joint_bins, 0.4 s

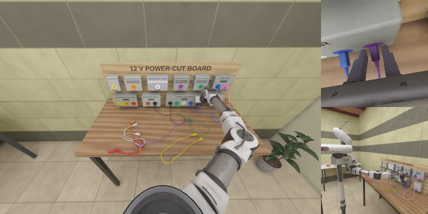R joints 53 85 -91 57 86 -51 0, 970 -270 873, 57 4 -82, 6 -100 0, 27. Torso joints 633. Base. Camera 255 5 1434, 76 4 -65, 6 -100 0

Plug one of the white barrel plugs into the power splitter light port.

149 135 128 166 120 122 149 70 128 128 128 128
